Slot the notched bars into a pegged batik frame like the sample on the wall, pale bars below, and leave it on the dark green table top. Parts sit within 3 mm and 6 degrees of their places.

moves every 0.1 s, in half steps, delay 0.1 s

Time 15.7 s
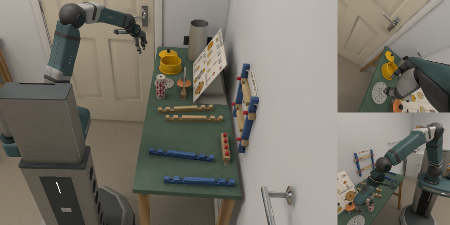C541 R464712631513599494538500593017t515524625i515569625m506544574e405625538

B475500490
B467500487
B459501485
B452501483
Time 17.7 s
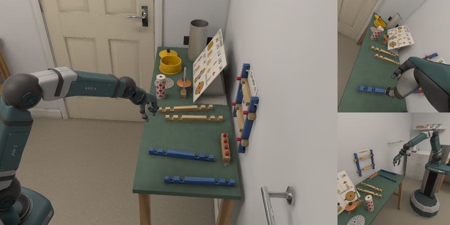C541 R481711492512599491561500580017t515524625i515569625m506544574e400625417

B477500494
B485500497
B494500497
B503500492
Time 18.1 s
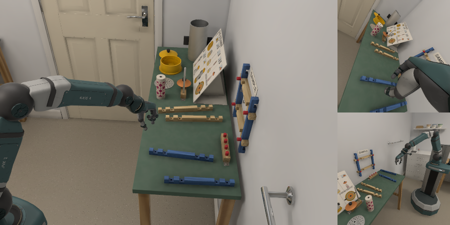C541 R481711479511599491562500578017t515524625i515569625m506544574e398625406

B513500480
R504502501 B522500465
B530499451
B537498440
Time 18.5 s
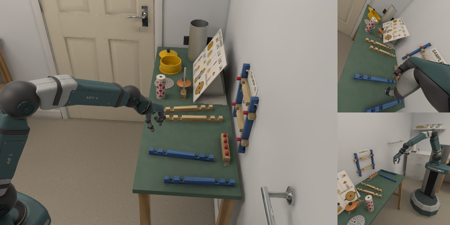C541 R491712477511599490568500574017t515524625i515569625m506544574e402625409

R502500500 B542498432
B545497428
R500500498500500500500 B546497425
B545497428
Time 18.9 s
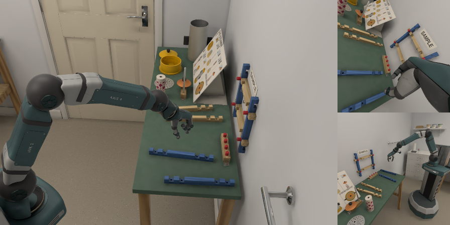C541 R518711465509599488581500558017t515524625i515569625m506544574e416625416

B542497433
B537498440
B530498452
R498500500 B522499464
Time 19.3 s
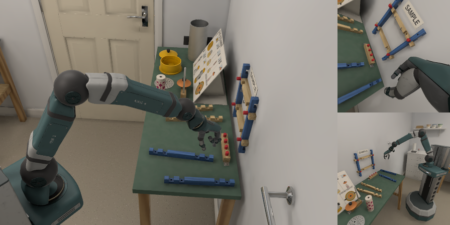C541 R541712450506599487591500541017t515524625i515569625m506544574e432625421

B514499479
R498498500
R498498501
hold
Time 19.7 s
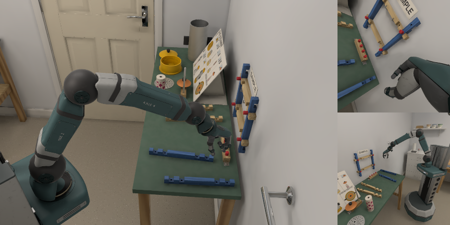C541 R547712445505599487593500536017t515524625i515569625m506544574e438625423

hold
hold
hold
R497508518498492500500
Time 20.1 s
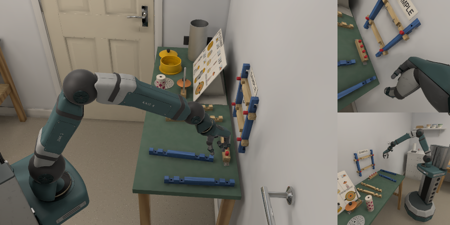C541 R547712445505599487593500537017t515524625i515569625m506544574e438625423

R495518542494482499500
R492530572489472495500
R488540596488464491500
R484548611486458490500
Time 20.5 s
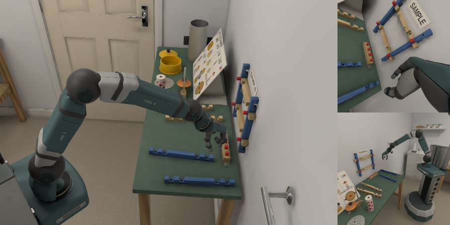C541 R545716456510598482586500551017t515524625i515569625m506544574e440626426

R481550621486456488500
R481552625487456486500
R481554625487456484500
R481552625489458485500
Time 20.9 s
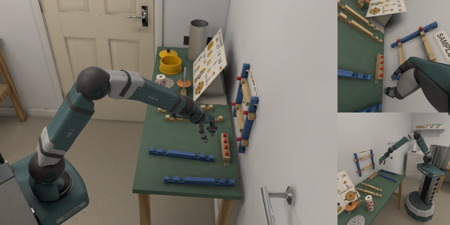C541 R543727480526594478565500576017t515524625i515569625m506544574e444630435

R481554625490460483500
R481552623492462483500
R481554623492464482500
R481552623494466482500
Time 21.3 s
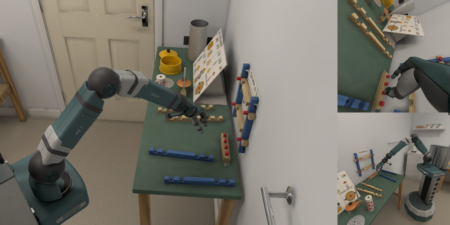C541 R540738506543588480541501591017t515524625i515569625m506544574e448638447

R481552623496468483500
R480552621497468481500
R480552621497470479500
R482548617499472481500
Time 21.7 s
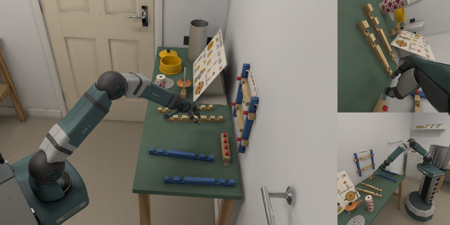C541 R537749532558581489517501598017t515524625i515569625m506544574e452650460

R485544608501476482500
R487536581502482486500
R491528553502490492500
R493514527501494496500
